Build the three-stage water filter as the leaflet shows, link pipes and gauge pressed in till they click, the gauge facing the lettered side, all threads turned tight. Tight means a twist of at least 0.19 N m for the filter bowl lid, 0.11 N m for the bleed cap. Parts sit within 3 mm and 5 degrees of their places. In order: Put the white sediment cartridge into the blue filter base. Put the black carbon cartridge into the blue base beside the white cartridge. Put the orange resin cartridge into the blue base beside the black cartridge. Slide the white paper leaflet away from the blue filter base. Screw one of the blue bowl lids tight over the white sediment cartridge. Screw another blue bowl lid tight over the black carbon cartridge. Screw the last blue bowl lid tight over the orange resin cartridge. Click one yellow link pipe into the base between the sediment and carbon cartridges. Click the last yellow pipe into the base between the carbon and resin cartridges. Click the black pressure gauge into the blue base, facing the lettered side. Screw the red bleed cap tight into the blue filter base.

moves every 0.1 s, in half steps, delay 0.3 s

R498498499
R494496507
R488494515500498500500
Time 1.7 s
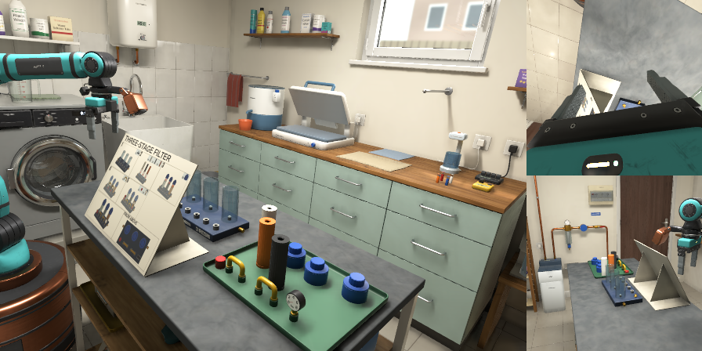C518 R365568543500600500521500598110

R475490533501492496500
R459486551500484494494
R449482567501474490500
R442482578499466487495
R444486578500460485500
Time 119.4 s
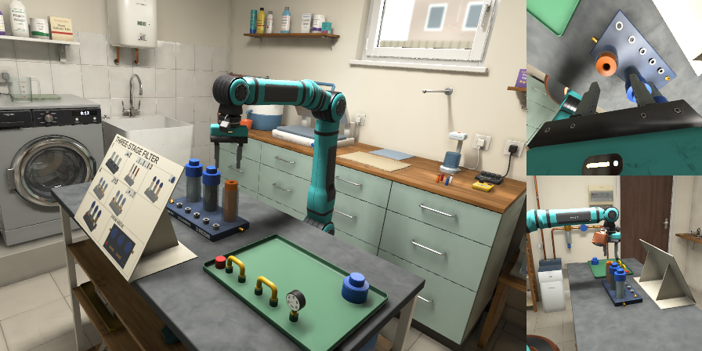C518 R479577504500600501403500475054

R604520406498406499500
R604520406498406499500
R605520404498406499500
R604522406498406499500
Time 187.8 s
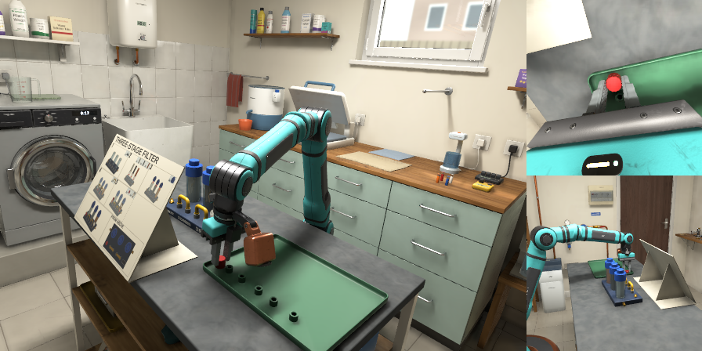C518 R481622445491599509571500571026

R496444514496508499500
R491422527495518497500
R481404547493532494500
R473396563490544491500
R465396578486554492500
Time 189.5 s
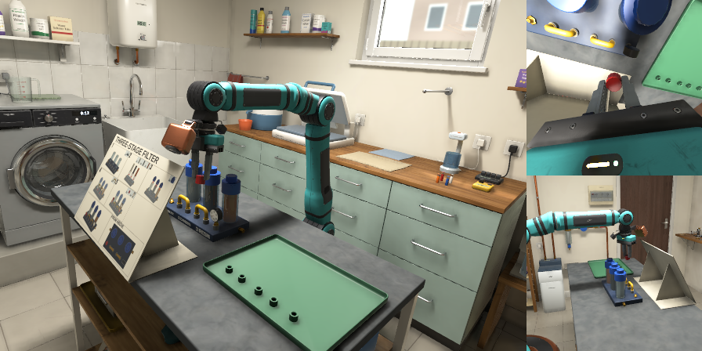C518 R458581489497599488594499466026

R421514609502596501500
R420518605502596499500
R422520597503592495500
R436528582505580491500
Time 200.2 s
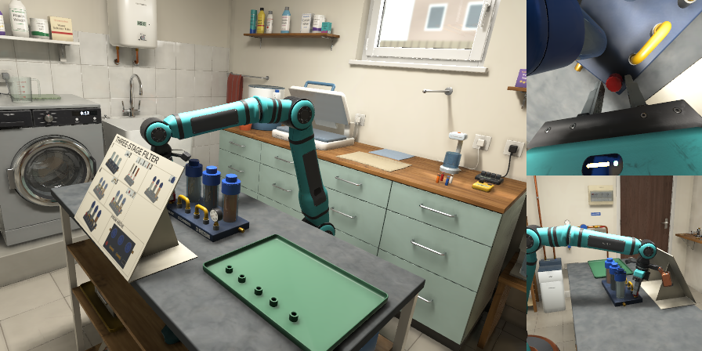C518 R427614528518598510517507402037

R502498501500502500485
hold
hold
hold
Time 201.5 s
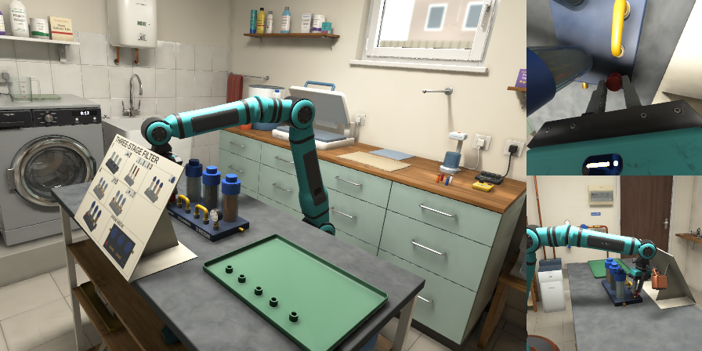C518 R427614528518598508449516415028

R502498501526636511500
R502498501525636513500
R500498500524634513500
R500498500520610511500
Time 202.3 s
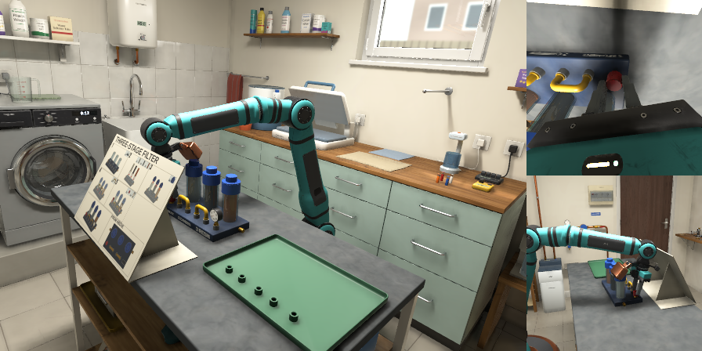C518 R427614528519598510414511550028

hold
R501498502500500500500
hold
hold
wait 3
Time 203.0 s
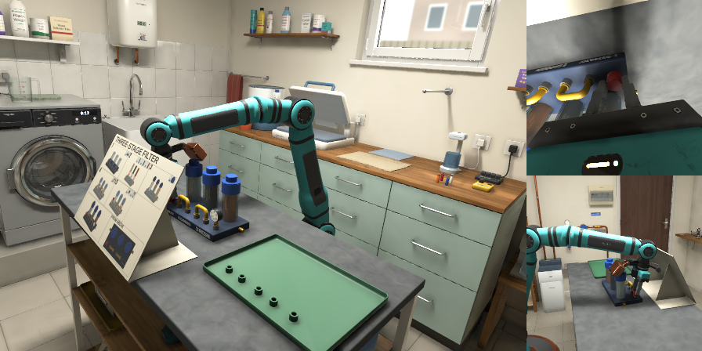C518 R427614528519598510426507567027

hold
hold
R501496502500500500511
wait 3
R501498502498490499500
R502498501490454497500
R500498500483416493500
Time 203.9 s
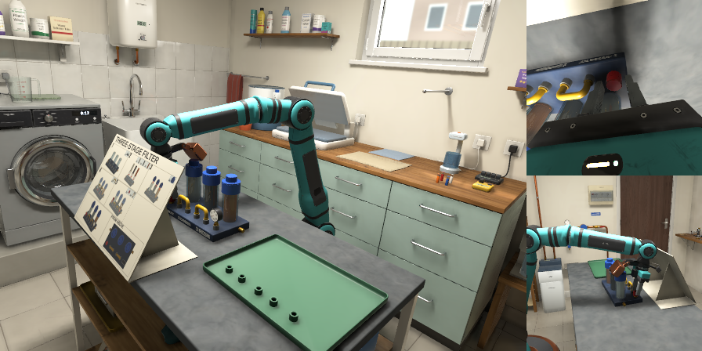C518 R427614528519598510426507567038

R502498501476384489500
R501498502475372487500
R501498502475366487500
R501496502475364487500
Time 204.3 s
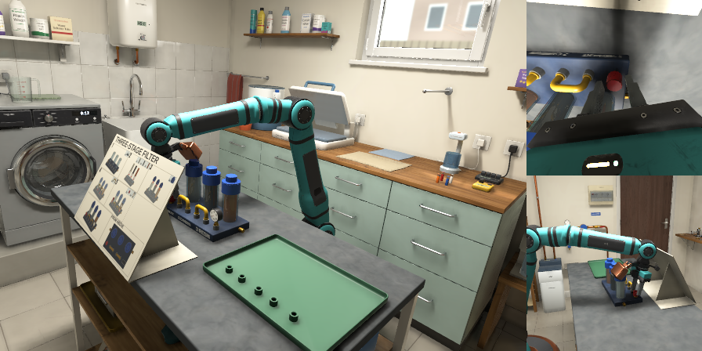C518 R427614528518598510410513542038

R502496501474364489500
R501496502474366489500
R501496502474366489500
R501496502475366487500
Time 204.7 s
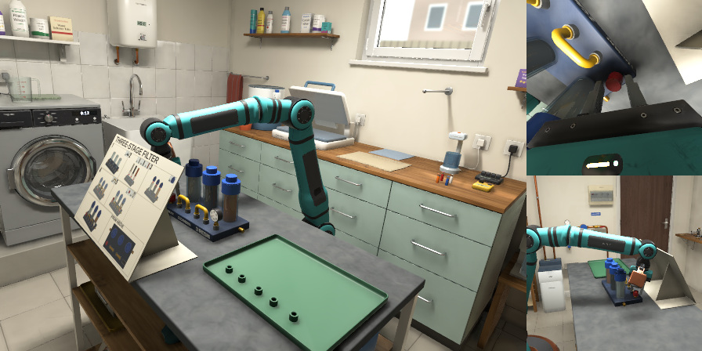C518 R427614528519598510409521463038

R501498502475364487500
R501498502475370487500
R501498502481406493500
R501496502488450497500
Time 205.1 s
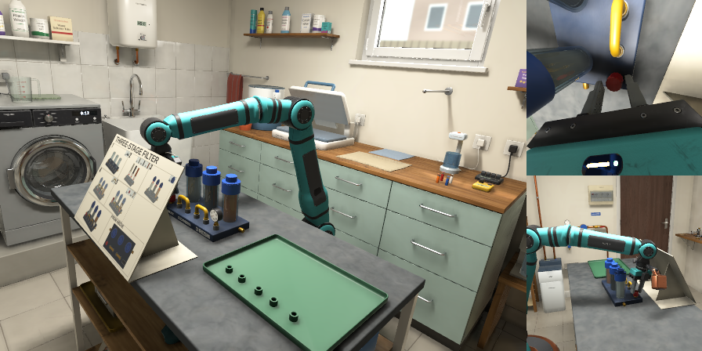C518 R427614528519598510466516407038

R501496502496484499500
hold
R502498501
R502498501500502500485
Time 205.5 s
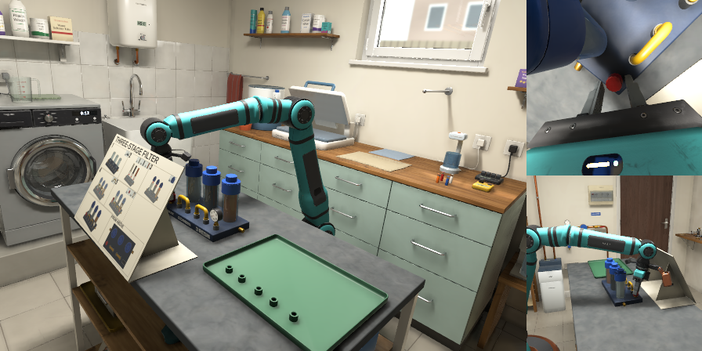C518 R427614528518598510518507402038

hold
hold
hold
R501498502499504502500
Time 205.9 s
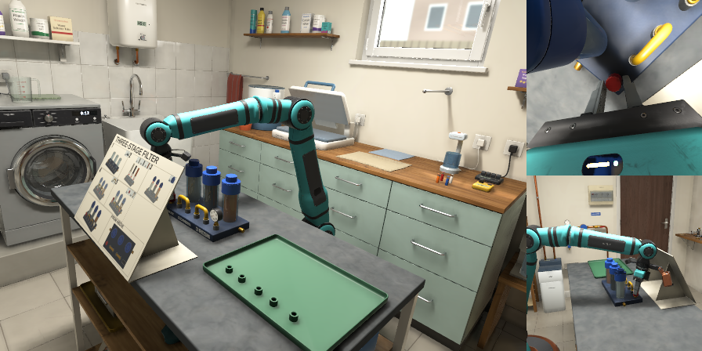C518 R427614528519598510518507402027

R501498502507540504495
R501498502516584509500
R501498502524620513500
R501498502527632514500
R501498502527634514500
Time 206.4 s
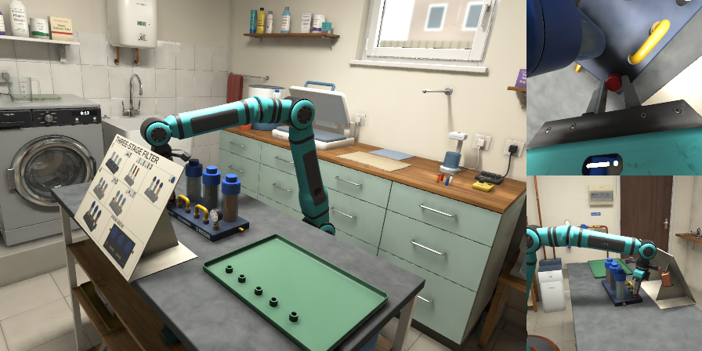C518 R427614528519598509506508401027

R502496501528634512500
R502498501528634510500
R502498501528634510500
R502498501526636511500
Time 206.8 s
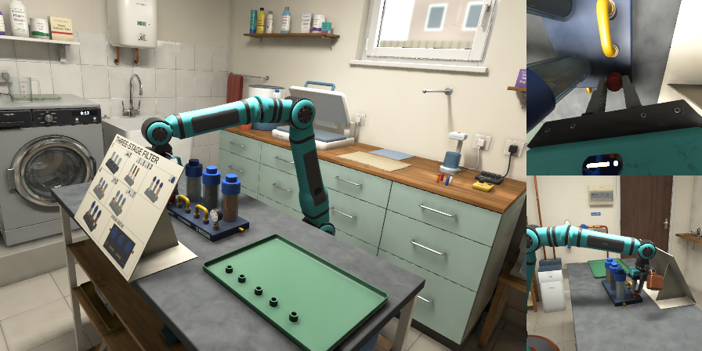C518 R427614528517598508434518427028

R502498501526636511500
R502498501525636513500
R502498501524630513500
R500498500516594509500
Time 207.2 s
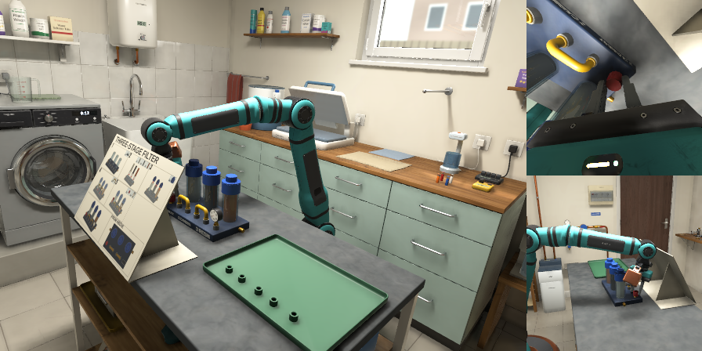C518 R427614528518598510402518500028

R500498500509550505510
hold
R499498502500502500500
hold
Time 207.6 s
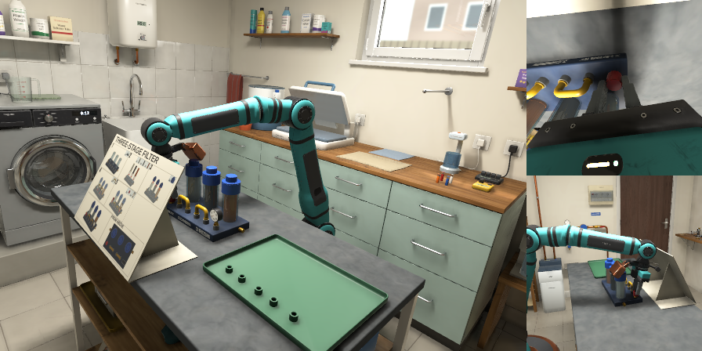C518 R427614528518598510424508564027

R503496503498494499500
R503496503493460496500
R502498501484416491500
R501498502478382490500
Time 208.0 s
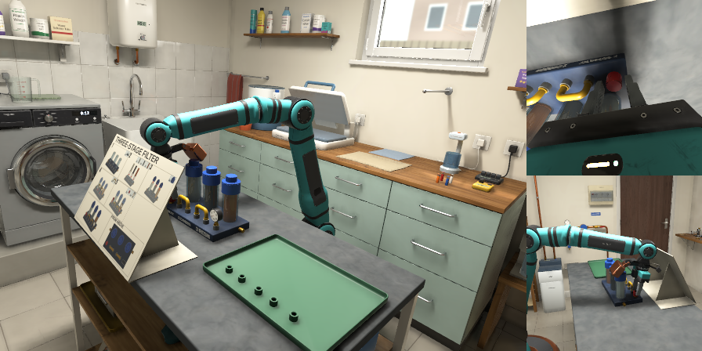C518 R427614528519598510426507567037

R501498502475368487500
R501496502475364487500
R501496502475364487500
R502498501474364489500
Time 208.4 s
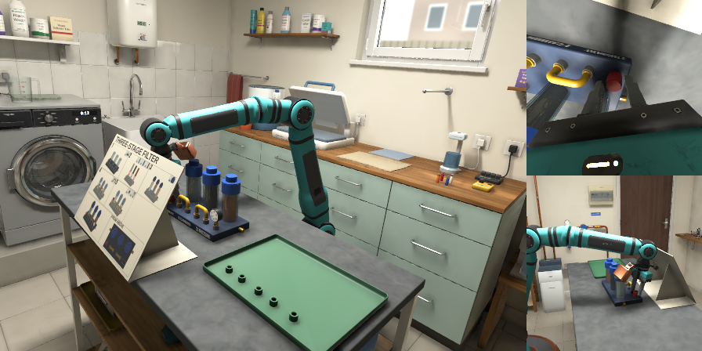C518 R427614528519598510404516524037

R504498501474366489500
R504496501475364487500
R501496502475366487500
R499496502475364487500
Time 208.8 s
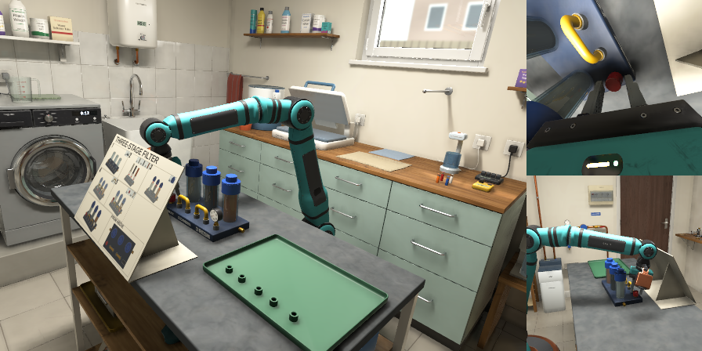C518 R427614528519598510414521454037

R501498502474370489500
R501498502482406491500
R503498503489450495500
R501496502
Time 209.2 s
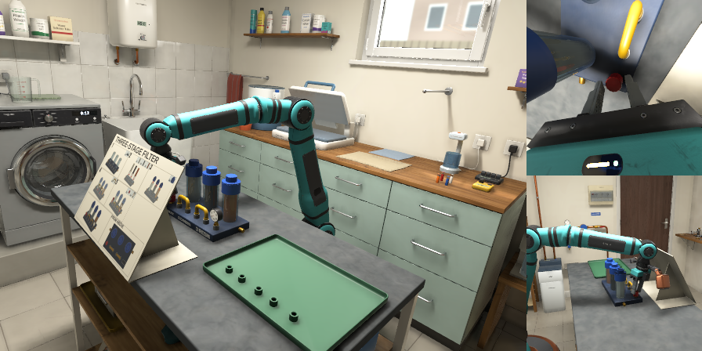C518 R427614528519598510486513402037

hold
hold
R501498502500500500485
hold
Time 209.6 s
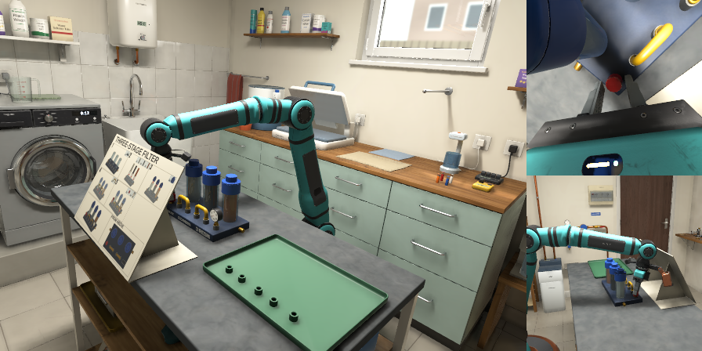C518 R427614528519598510518507402037

hold
hold
R501498502499506502500
R501498502507540504495
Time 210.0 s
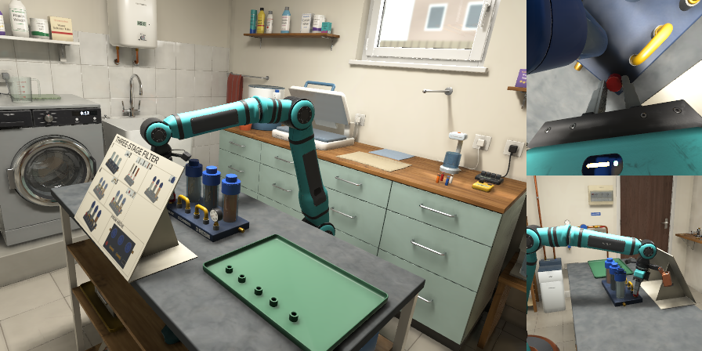C518 R427614528519598510518507402027

R501498502516584509500
R501498502524620513500
R501498502527632514500
R501498502529634514500
R501498502528634512500
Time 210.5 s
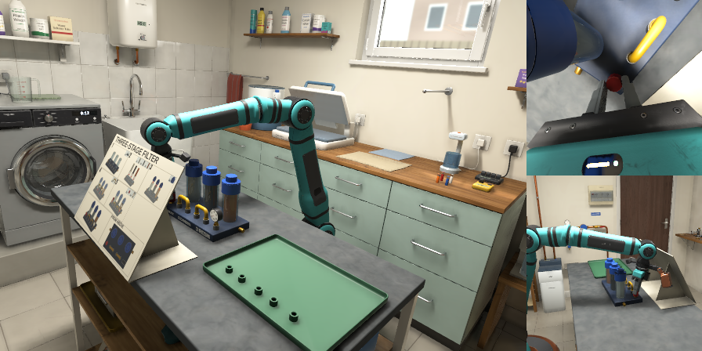C518 R427614528519598509498509400027

R501498502528634512500
R502498501526636511500
R502498501527636509500
R502498501527636509500
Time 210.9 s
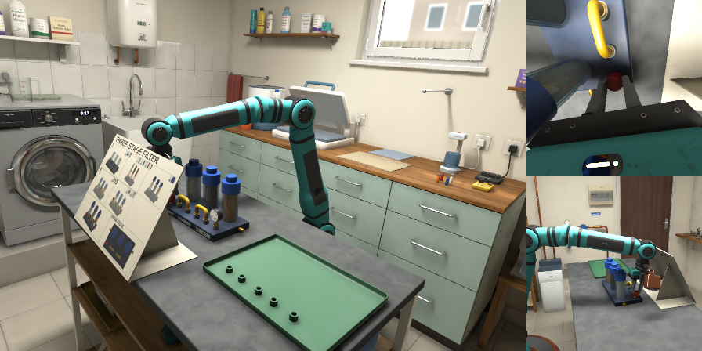C518 R427614528517598509427519434028

R502498501526634511500
R501500502524630513500
R501500502516594510500
R499498502509552505500
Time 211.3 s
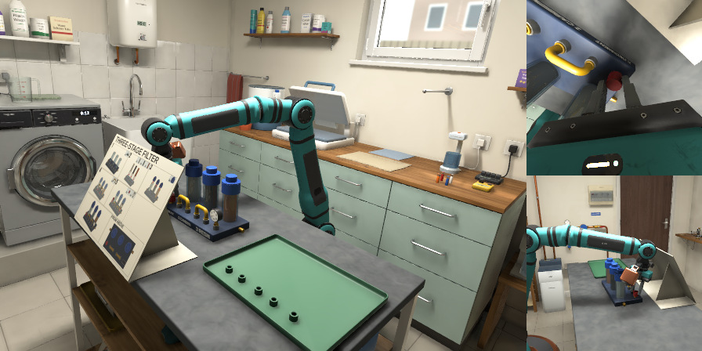C518 R427614528518598510402517510028

hold
hold
hold
R501498502500500500500
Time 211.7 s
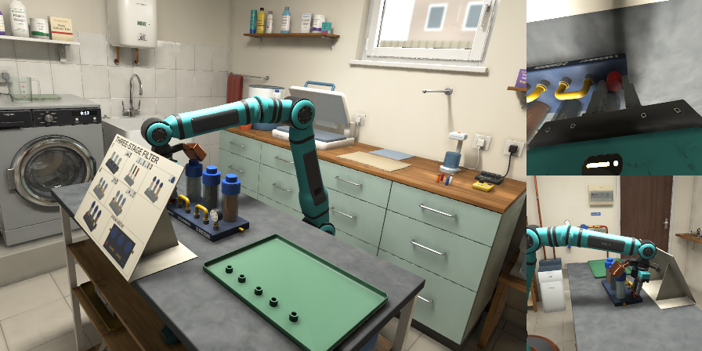C518 R427614528518598509424508564027

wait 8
R501498502500500500511
hold
hold
hold
